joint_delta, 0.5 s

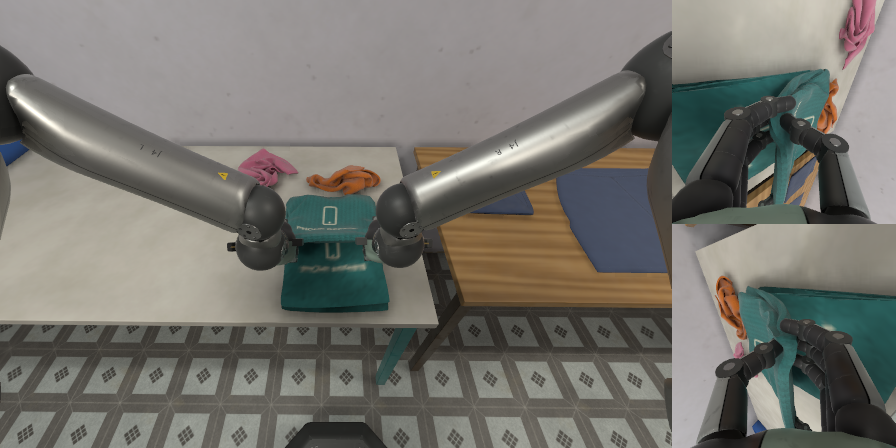R joints 112 18 -128 123 -59 -38 9, 553 -96 142, 65 2 -76, -76 -1 -65, 5, tips 0 -8 141, 23 5 143, 0 15 147, -23 9 145. L joints 112 21 -128 125 -62 -39 12, 549 121 142, 65 2 -76, 76 2 65, 4, tips 0 4 141, 23 3 142, 0 -18 147, -23 -9 145. Torso joints 740. Base. Head 0 48. Camera 135 0 665, 67 0 -75, 0 -100 0

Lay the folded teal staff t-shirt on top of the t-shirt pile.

R438488510533440442567495t500515492i500496498m500486495r500492496 L436486511534439443572496t500485491i500499500m500518494r500510496 B500500500
